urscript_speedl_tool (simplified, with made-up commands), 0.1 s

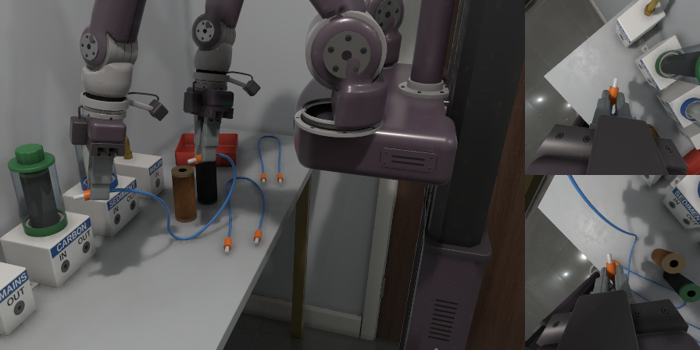R -108 373 852, -9 96 -26, -62 15 77, 14. L -260 362 685, -18 98 -11, -44 2 90, 14. Base. Camera 1382, 0 44 90, 100 0 0

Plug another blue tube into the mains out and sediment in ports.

right: speedl(in_tool([0.060, 0.054, -0.089, -0.37, 0.16, 1.20]), a=5)
right: rq_move(255)
left: speedl(in_tool([-0.030, -0.004, -0.101, -0.21, 0.07, 0.91]), a=5)
left: rq_move(255)
set_base([0.000, 0.000, 0.00])
